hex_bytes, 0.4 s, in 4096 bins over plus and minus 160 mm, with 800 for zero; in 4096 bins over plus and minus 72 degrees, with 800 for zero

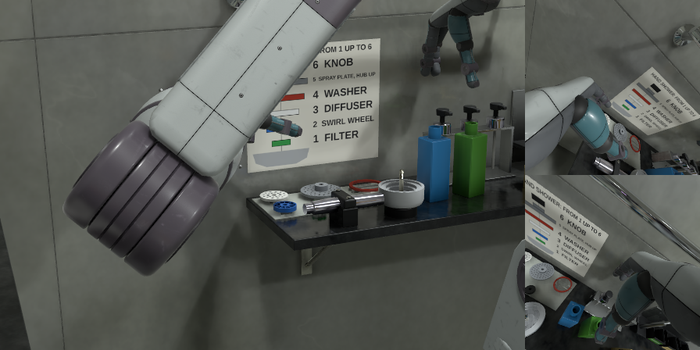R 348 299 1640, 0 100 0, -38 0 92, 119, tips 21 -14 152, 30 130 154, 6 130 155. L -3 363 1460, 70 37 61, 71 -21 -68, 66, tips 22 2 153, 22 -113 155, 8 -54 93. Camera 532, -1 29 96, 100 2 0

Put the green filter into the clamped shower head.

7C97EF7EB8008008000008008008008008008008008008007C27F78C081F645866A328077627CC8158B1763800800800
